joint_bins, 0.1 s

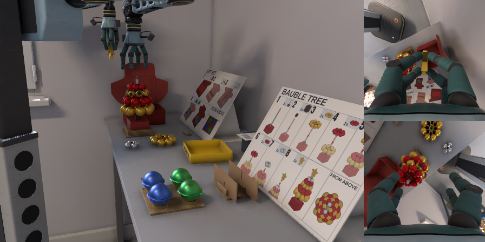R joints 93 30 -98 104 -89 83 67, 436 -70 1064, -1 0 -100, -99 -11 1, 96, tips 19 -56 131, 19 56 131, -19 56 131, -19 -55 131. L joints 82 31 -72 80 -99 103 70, 544 157 1131, -1 0 -100, 92 39 0, 5, tips 19 12 130, 19 -9 130, -19 -12 130, -19 10 130. Torso joints 826. Base. Camera -596 -904 1168, 83 49 -25, 51 -86 0

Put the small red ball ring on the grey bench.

124 119 127 113 126 125 125 219 128 128 128 128 128 128 128 128 128 128 128 128 128 128 128 128 128 128 128 0 128 128 128 128 128 128 128 128 128 128 128 128 128 128 128 128
